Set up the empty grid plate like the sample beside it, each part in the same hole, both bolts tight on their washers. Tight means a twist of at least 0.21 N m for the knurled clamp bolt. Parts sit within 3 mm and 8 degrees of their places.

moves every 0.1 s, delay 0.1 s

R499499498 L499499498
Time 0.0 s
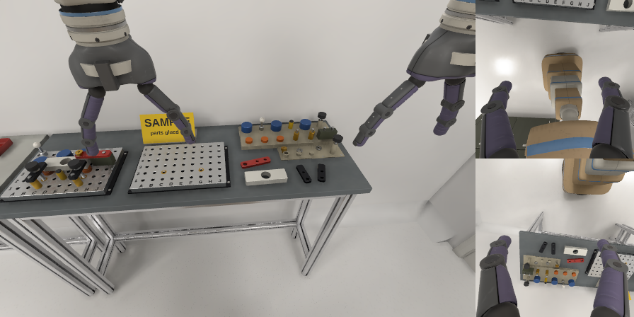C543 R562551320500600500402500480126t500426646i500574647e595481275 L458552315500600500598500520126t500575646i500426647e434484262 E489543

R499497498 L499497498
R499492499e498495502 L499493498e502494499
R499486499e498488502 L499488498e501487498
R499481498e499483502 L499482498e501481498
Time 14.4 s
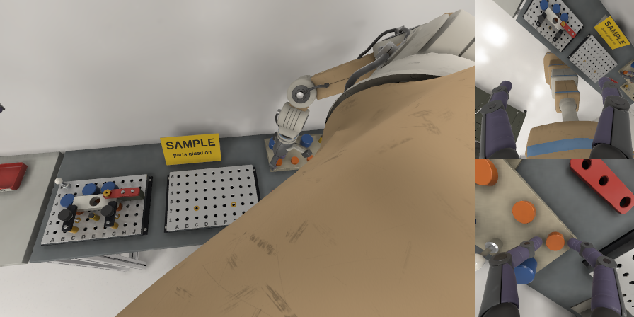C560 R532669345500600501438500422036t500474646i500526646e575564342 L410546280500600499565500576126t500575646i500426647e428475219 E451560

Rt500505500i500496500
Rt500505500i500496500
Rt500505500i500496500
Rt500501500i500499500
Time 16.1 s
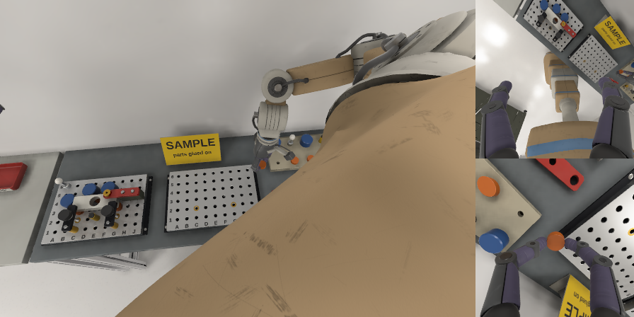C560 R513658335499600500438500422023t500481646i500521646e562570344 L410546280500600499565500576126t500575646i500426647e428475220 E451560

R441495468499499499500t500507498i500489497e425502506
R441495468t500506498i500490497e423494501
R441496468t500505499i500492498e423489495
R443497470t500506498i500491497e428485489
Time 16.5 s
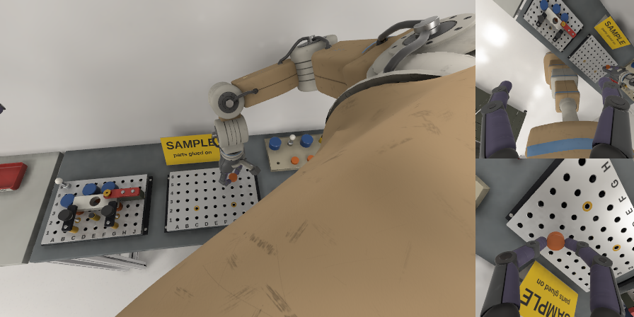C560 R489657322500600500438500421023t500481646i500521646e533571346 L411546280500600499565501576126t500575646i500426647e428475219 E451560

R446499471t500508497i500489496e433484482
R455504476t500509497i500487496e448489479
R469510483t500510496i500486495e467499480
R483512489t500511496i500484495
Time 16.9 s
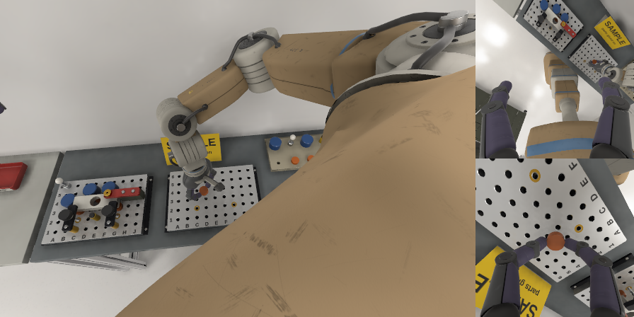C560 R468658311501600500438500421023t500481646i500521646e506566340 L411546280500600499565500576126t500575646i500426647e429475220 E451560

R494510495
R500505498
R502502499t500507498i500489497
Rt500504499i500493498
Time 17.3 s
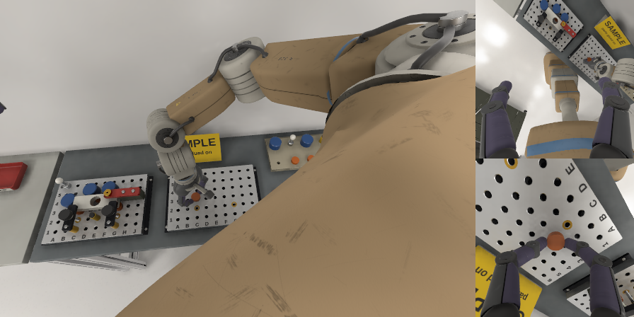C560 R463662309501600499438500421023t500482646i500521646e502568335 L411546280500600500565500576126t500575646i500426647e429475220 E451560

hold
hold
R499499500i500493498
R498501502
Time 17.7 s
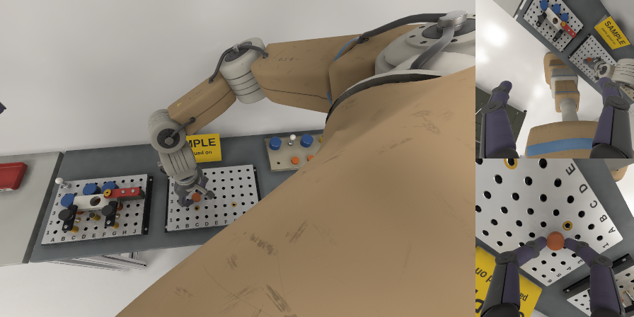C560 R464662309500600499438500421024t500481646i500521646e502568336 L411546280500600499565500576126t500575646i500426647e429475220 E451560

R498502502
R499503500
R500504499
R501505499
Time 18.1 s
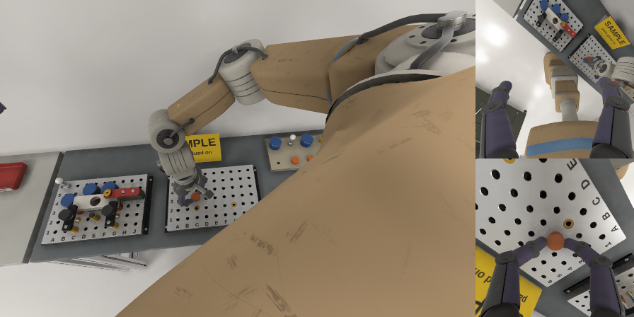C560 R463664310500600499438500421024t500481646i500521646e502568335 L411546280500600499565500576126t500575646i500426647e429475220 E451560

R501505499
R500504499
R500504499
R501504499
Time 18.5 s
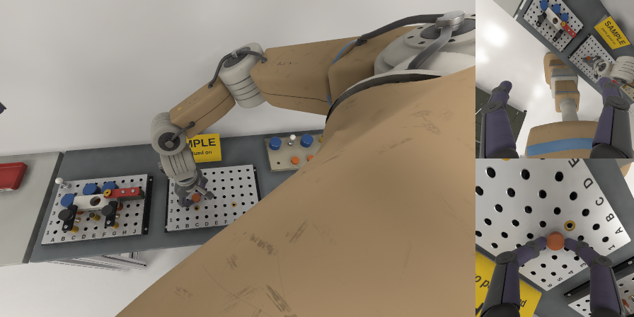C560 R463666310500600499438500421024t500481646i500521646e502569334 L411546280500600499565500576126t500575646i500426647e429475220 E451560

R501503499
hold
hold
Rt500506498
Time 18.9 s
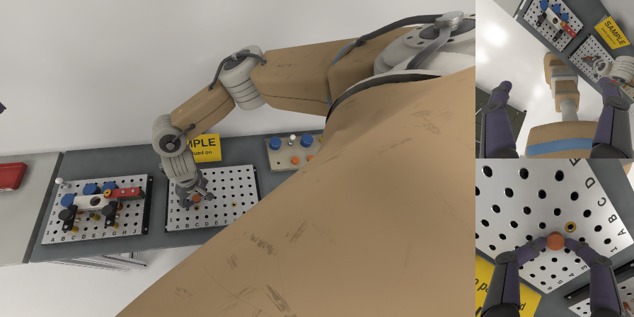C560 R463668310500600499438500421024t500481646i500521646e502570333 L411546280500600500565500576126t500575646i500426647e429475220 E451560

Rt500503499i500496499
Rt500499500i500501500
Rt500497500i500502500
Rt500495500i500504500
Rt500490500i500508500
Ri500507500
Ri500504500
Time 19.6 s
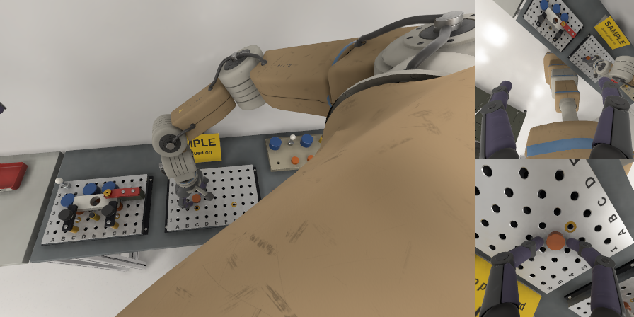C560 R463668310500600499438500421037t500473646i500527647e502570334 L411546280500600499565500576126t500575646i500426647e429475220 E451560

Rt500499500i500502500
R500494498
R501488499
R509482503
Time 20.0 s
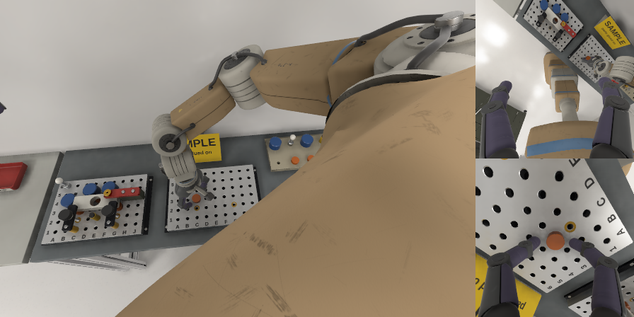C560 R463667310500600499438500421043t500470646i500529646e502570334 L411546280500600499565500576126t500575646i500426647e429475220 E451560

R523478508i500499500
R540481515
R553488521
R560494524
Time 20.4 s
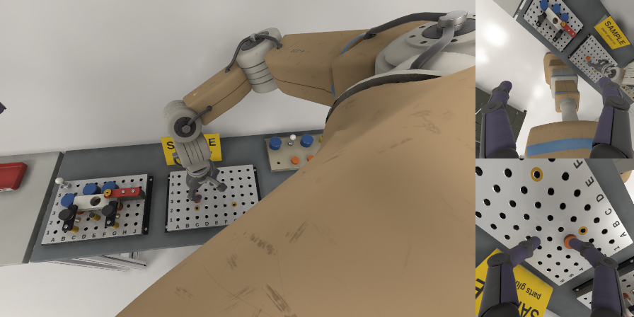C560 R474660314500600500438500421042t500470646i500529646e510567341 L411546280500600500565500576126t500575646i500426647e429475220 E451560

R563496526e559488524
R562497524e560485519
R561497524e562484513
R561497524e564482507
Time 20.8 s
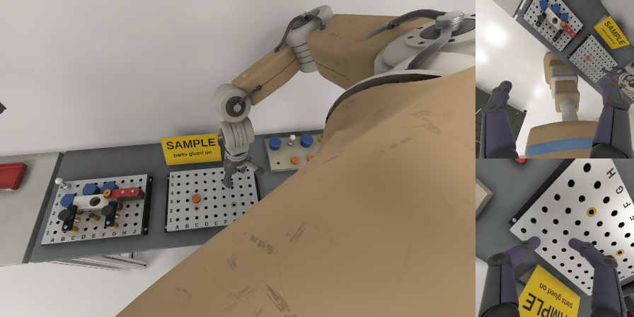C560 R498658325500600500438500421042t500470646i500529646e533562351 L411546280500600499565500576126t500575646i500426647e429475219 E451560

R561496524e564478502
R562497525500501500500e563474497
R561497524
R560498524
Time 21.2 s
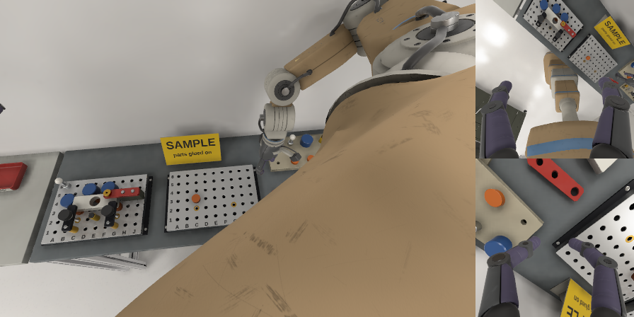C560 R523658336500600500438500422042t500470646i500529646e559554353 L410546280500600499565500576126t500575646i500426647e428475219 E451560

R558500523
R547505519
R533511513
R518513506
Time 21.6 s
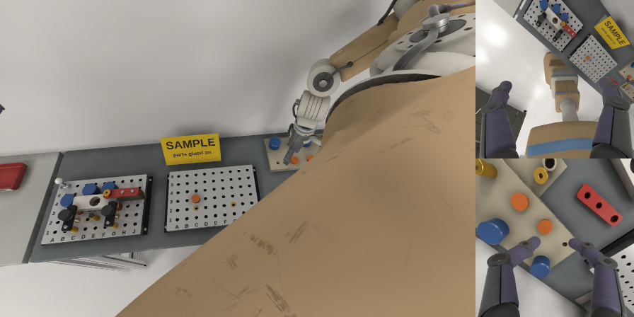C560 R544659345500600499438500422042t500470646i500529646e577545348 L410546280500600500565500576126t500575646i500426647e428475220 E451560

R507510501
R501505499
R500501498
hold
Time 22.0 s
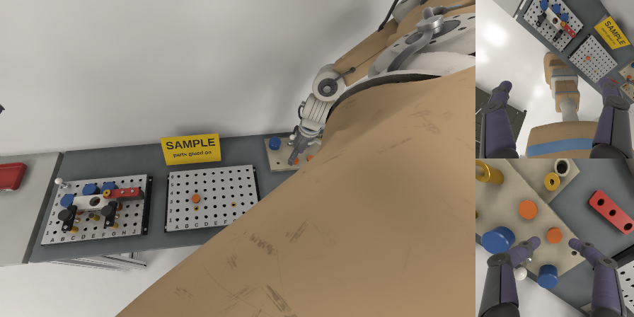C560 R547663346500600499438500422042t500470646i500529646e577546347 L410546280500600499565500576126t500575646i500426647e428475219 E451560

hold
R500499499
R500502499
R499506499
R500510499501500500500
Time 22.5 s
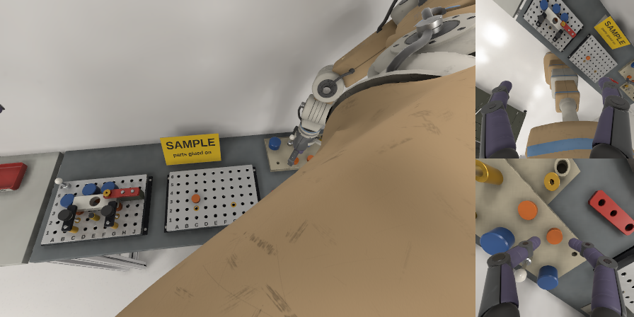C560 R547665346500600500438500422042t500470646i500529646e577546347 L410546280500600499565500576126t500575646i500426647e428475219 E451560

R500511499
R501509499
R500505498
hold
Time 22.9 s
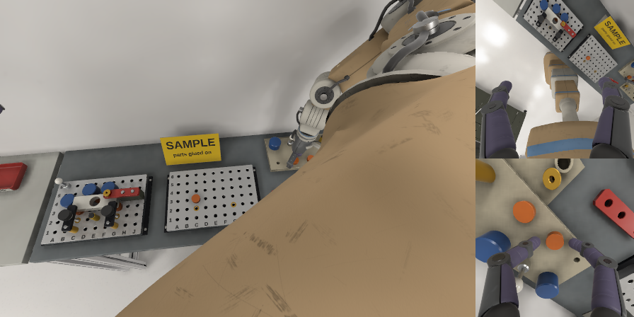C560 R547669347500600500438500422042t500470646i500529646e575550347 L410546280500600499565500576126t500575646i500426647e428475219 E451560

R500499499
R500499499
hold
Ri500501500
hold
Rt500505500i500496500
hold
Rt500505500
Rt500505500i500496500
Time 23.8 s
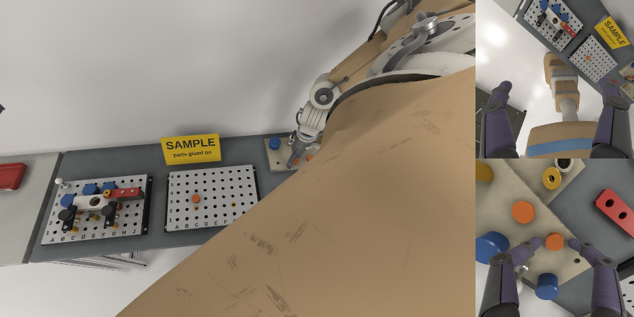C560 R547669347500600500438500422036t500474646i500526646e574550348 L410546280500600499565500576126t500575646i500426647e428475220 E451560

Rt500505500i500496500
Rt500505500i500496500
Rt500505500i500496500
Rt500506500i500496500
Rt500503499i500496499
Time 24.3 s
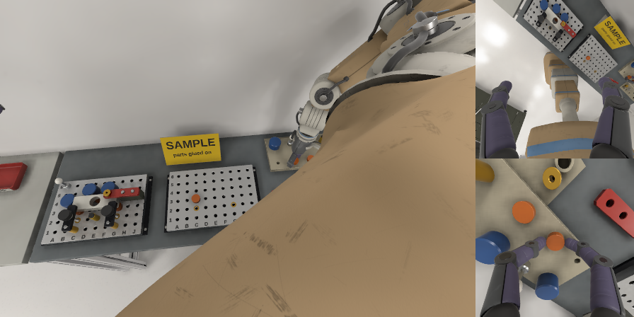C560 R547669347500600501438501422025t500480647i500522647e574550348 L410546280500600499565500576126t500575646i500426647e428475220 E451560

Rt500507497i500490497
Rt500511495i500484494
hold
R500493498t500511496i500484494
R500483498
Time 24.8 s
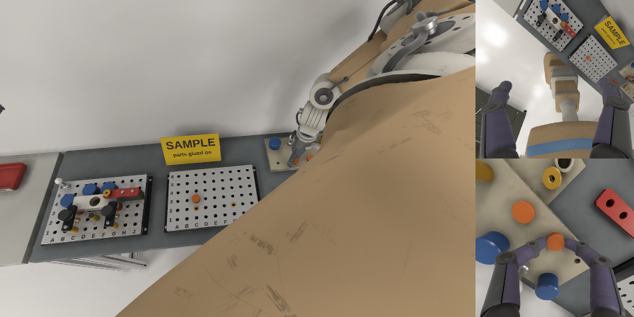C560 R547670347500600500438500422023t500481646i500521646e574550347 L410546280500600499565500576126t500575646i500426647e428475219 E451560

R493475494
R481473487
R466478479
R454485472
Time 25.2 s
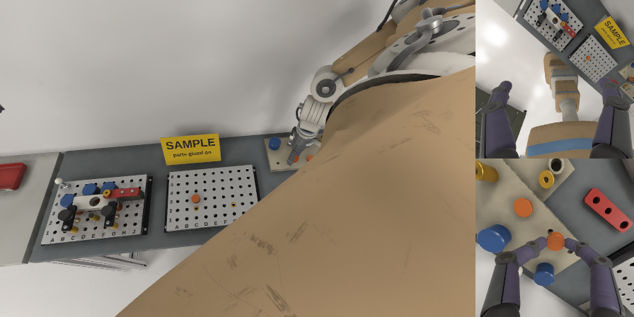C560 R544662344500600500438500422023t500481646i500520646e577546347 L410546280500600499565500576126t500575646i500426647e428475219 E451560

R446491467e458521514
R443494465e447524514
R444495465e440525510
R444495464e434524505
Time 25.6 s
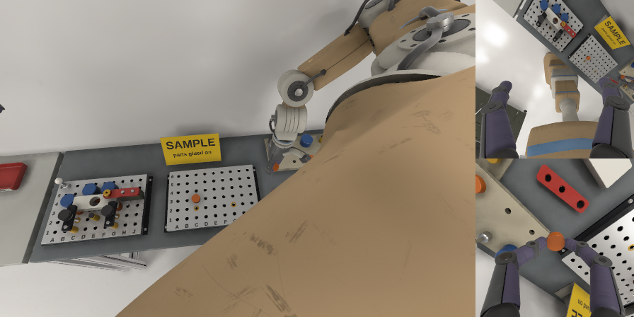C560 R524657332500600500438500422023t500481646i500520646e562553352 L410546280500600499565500576126t500575646i500426647e428475220 E451560

R445496465
R447498467
R456503471500500500500
R468509479
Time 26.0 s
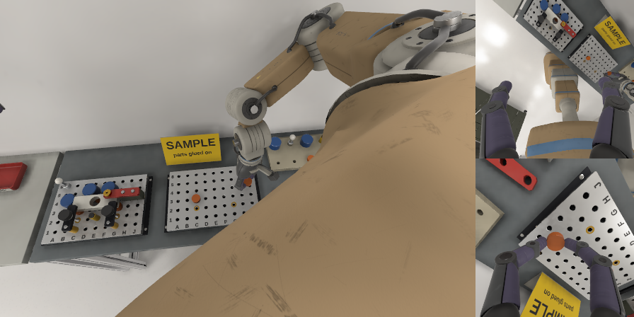C560 R501656318500600500438500422023t500481646i500520646e536563351 L410546280500600499565500576126t500575646i500426647e428475219 E451560

R482512487
R492511494
R499507498
hold
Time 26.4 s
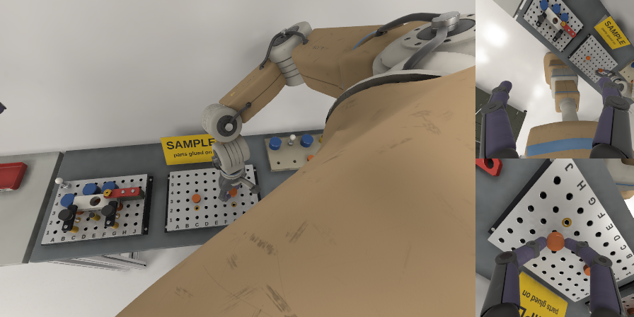C560 R492661312500600500438500422023t500481646i500520646e525568347 L411546280500600499565500576126t500575646i500426647e429475220 E451560

hold
hold
hold
hold
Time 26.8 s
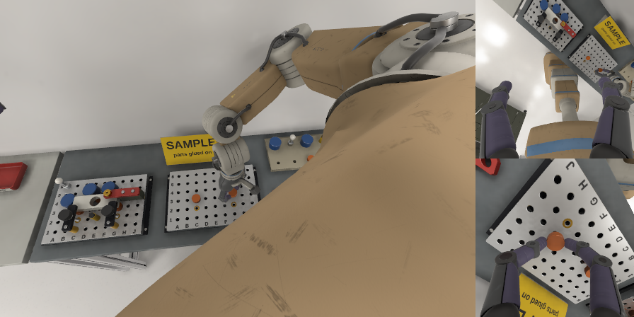C560 R492662313500600500438500422023t500481646i500520646e526568347 L411546280500600499565500576126t500575646i500426647e429475220 E451560

hold
R501501499
R501503499
R501504499
R500504499
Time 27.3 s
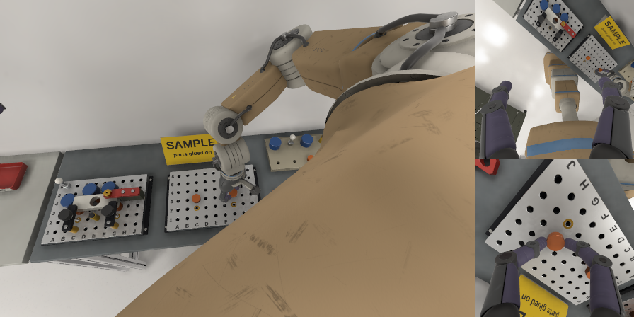C560 R492663313500600500438500422023t500481646i500520646e526568347 L411546280500600499565500576126t500575646i500426647e429475220 E451560

R500504498
R500504498
R500505499
R500505499
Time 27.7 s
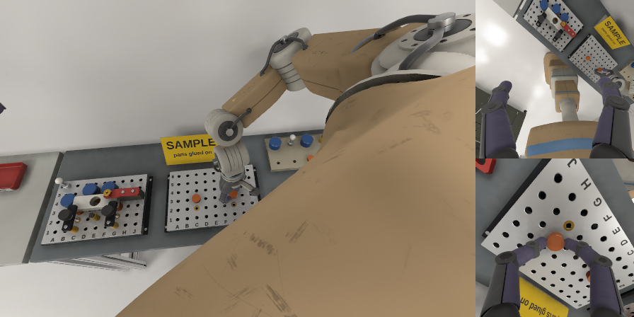C560 R492665313500600500438500422023t500481646i500520646e526570346 L411546280500600499565500576126t500575646i500426647e429475220 E451560

R501504498
R501504498
hold
R500500499
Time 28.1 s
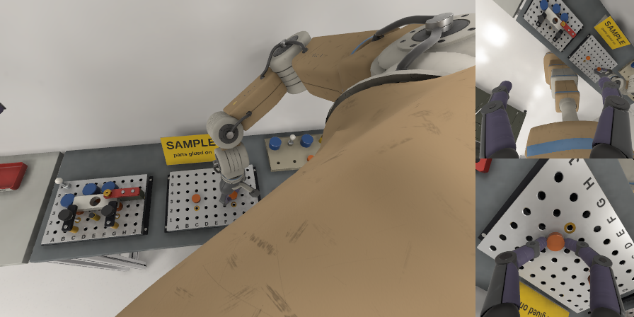C560 R493668313500600500438500422023t500481646i500520646e526571345 L411546280500600499565500576126t500575646i500426647e429475220 E451560

R500499499
hold
Rt500509497i500486496
Rt500504499i500494499
Rt500499500i500501500
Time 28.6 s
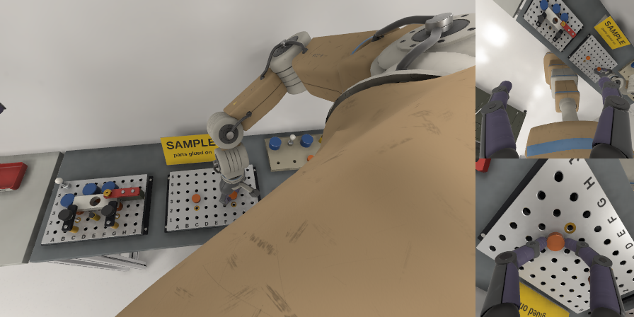C560 R492668313500600500438500422023t500481646i500520646e526571345 L411546280500600499565500576126t500575646i500426647e429475220 E451560

Rt500497500i500503500
Rt500495500i500505500
Rt500490500i500508500
Rt500489500i500509500
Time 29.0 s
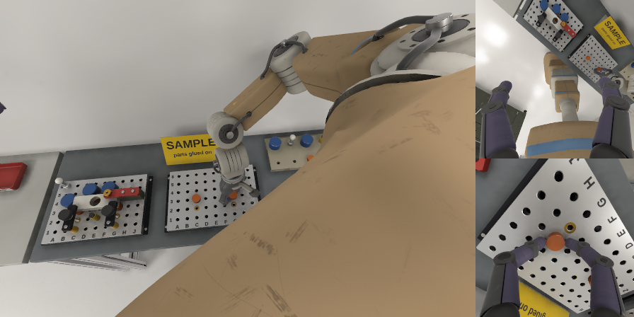C560 R492668313500600500438500422028t500479646i500523646e527571345 L411546280500600499565500576126t500575646i500426647e429475220 E451560

Rt500490500i500509500
R500498498t500495500i500507500
R500493498t500501500i500503501
R501486499t500504500i500495500
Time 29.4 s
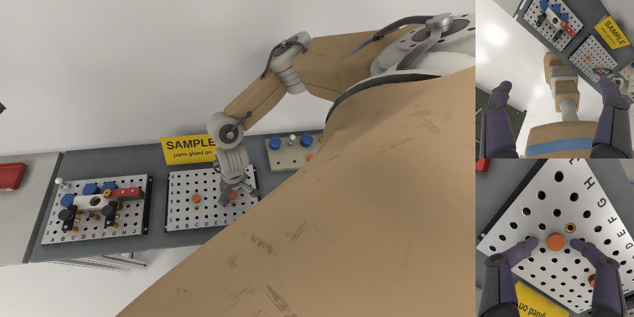C560 R493668313500600500438500422048t500467646i500532646e527571345 L411546280500600499565500576126t500575646i500426647e429475220 E451560

R511480505t500509499i500486498
R525478511t500501500i500499500
R541482519t500499500i500501500e541479516
R551489524i500504501e555477513
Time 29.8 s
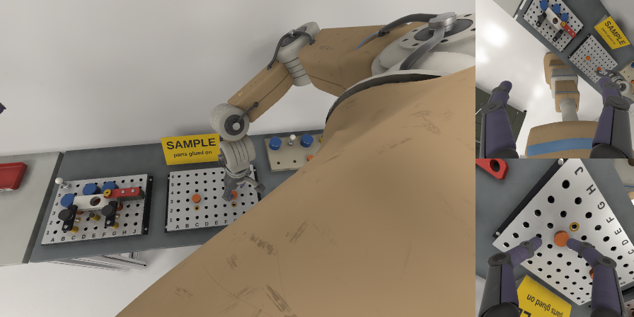C560 R497661315500600500438500422035t500473645i500525645e532567349 L411546280500600500565500576126t500575646i500426647e429475220 E451560

R557494527e564476507
R559496528e567474501
R561497528e565471495
R560496528
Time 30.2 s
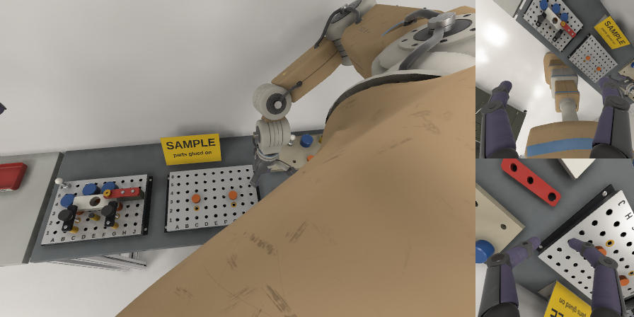C560 R519659326500600500438500422042t500470646i500529646e556557352 L411546280500600499565500576126t500575646i500426647e428475219 E451560

R559496527
R558496527500500500500
R556498527
R555500527
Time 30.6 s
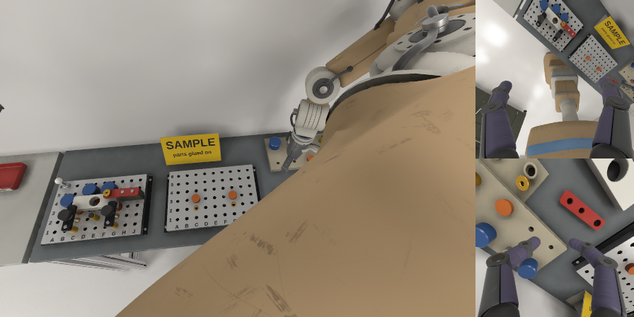C560 R542657338500600500438500422042t500470646i500529646e578545347 L410546280500600499565500576126t500575646i500426647e428475219 E451560

R544506520
R529511513
R515512506
R505509501
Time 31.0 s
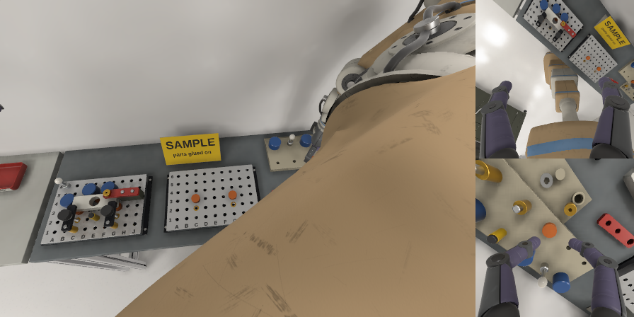C560 R560660347500600500438500422042t500470646i500529646e585539343 L410546280500600499565500576126t500575646i500426647e428475220 E451560

R501505498
hold
hold
R499503499
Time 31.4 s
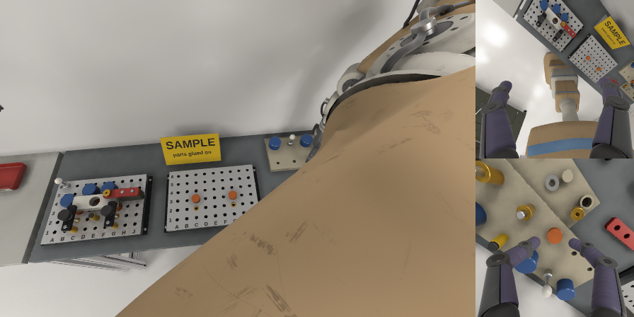C560 R562663348500600500438500422042t500470646i500529646e584541343 L410546280500600499565500576126t500575646i500426647e428475219 E451560

R499507499
R499510499
R500511499
R500509498
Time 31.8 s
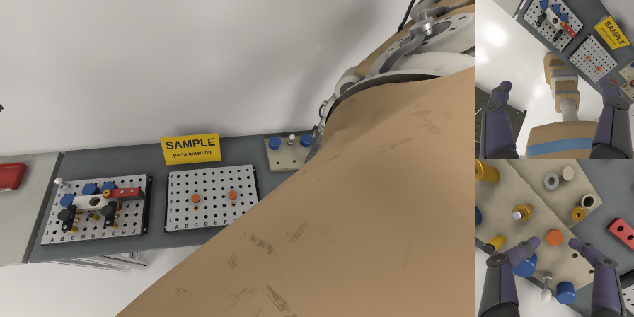C560 R562666348500600500438500422042t500470646i500529646e582543344 L410546280500600499565500576126t500575646i500426647e428475220 E451560

R500505499
hold
hold
hold
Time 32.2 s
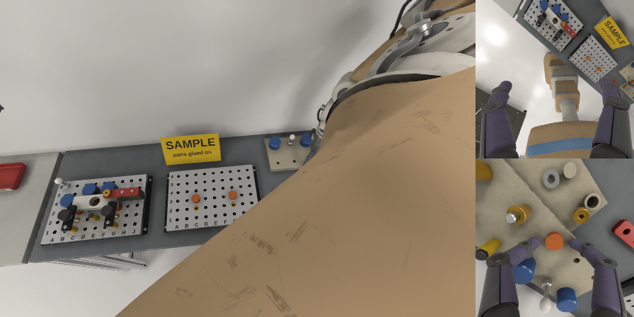C560 R562669348500600500438500422042t500470646i500529646e580546345 L410546280500600499565500576126t500575646i500426647e428475219 E451560

Rt500504500i500496500
hold
Rt500504500i500496500
Rt500504500i500496500
Rt500504500i500496500
Rt500504500i500496500
Rt500504500i500496500
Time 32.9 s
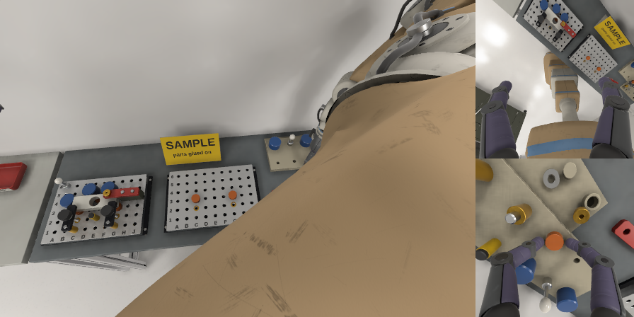C560 R562669348500600500438500422029t500477646i500522646e581546345 L410546280500600499565500576126t500575646i500426647e428475219 E451560

Rt500504500i500496500
Rt500499500i500499500
Rt500503499i500494498
Rt500508497i500488495
Rt500511496i500484494
R500493498i500486495
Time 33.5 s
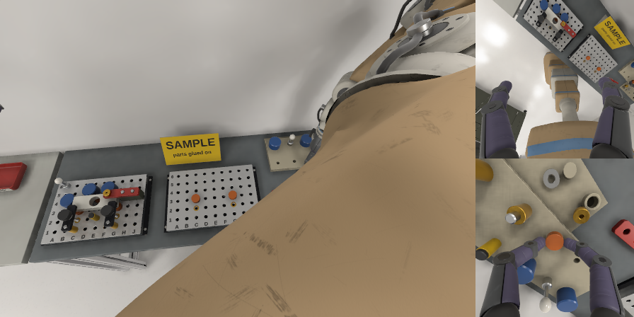C560 R562669348500600500438500422024t500479646i500520646e581546345 L410546280500600499565500576126t500575646i500426647e428475219 E451560

R500483498t500510497
R493475496
R479474492t500510497
R462478486
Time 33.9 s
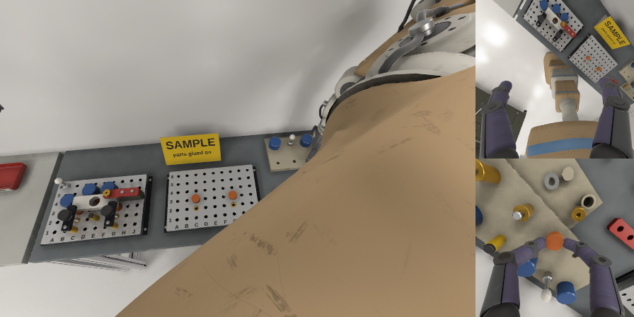C560 R561664348500600500438500422023t500480645i500519646e583542344 L410546280500600499565500576126t500575646i500426647e428475219 E451560

R448486482
R439492479
R438495478e458522519
R437496477e449524518
